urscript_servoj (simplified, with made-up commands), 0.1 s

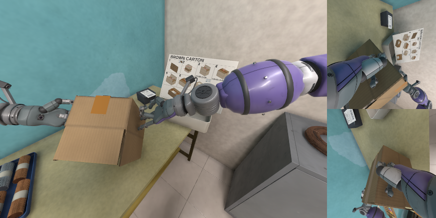R joints 139 49 -127 125 166 0 93, 466 23 296, 20 95 22, 30 16 -94, 0, tips 54 91 67, 28 146 93, 6 33 82, -17 148 95. L joints 72 60 -40 78 139 -85 59, 479 223 281, -39 -90 17, -54 38 75, 0, tips 55 -91 68, 26 -148 91, 6 -33 83, -18 -147 96. Torso joints 465. Base. Camera 155 -16 507, 78 -15 -60, -19 -98 0
right: servoj([2.4178, 0.8580, -2.2199, 2.1771, 2.8964, 0.0075, 1.6285])
right: rq_move(255)
right: set_thumb([0.054, 0.091, 0.067])
right: set_index([0.028, 0.146, 0.093])
right: set_middle([0.006, 0.033, 0.082])
right: set_ring([-0.017, 0.148, 0.095])
left: servoj([1.2602, 1.0430, -0.6934, 1.3563, 2.4221, -1.4872, 1.0351])
left: rq_move(255)
left: set_thumb([0.055, -0.091, 0.068])
left: set_index([0.026, -0.148, 0.091])
left: set_middle([0.006, -0.033, 0.083])
left: set_ring([-0.018, -0.147, 0.096])
set_torso([0.465])
set_base([0.000, 0.000, 0.0000])

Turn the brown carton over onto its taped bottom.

right: servoj([2.2793, 0.8659, -2.0835, 2.0015, 2.8984, -0.2576, 1.8099])
right: set_index([0.027, 0.144, 0.096])
right: set_middle([0.006, 0.033, 0.083])
right: set_ring([-0.021, 0.152, 0.089])
left: servoj([1.3762, 0.9786, -0.7755, 1.2755, 2.3834, -1.5679, 1.3007])
left: set_thumb([0.054, -0.091, 0.068])
left: set_index([0.027, -0.146, 0.094])
left: set_ring([-0.016, -0.151, 0.090])
set_base([0.000, 0.000, 0.0001])
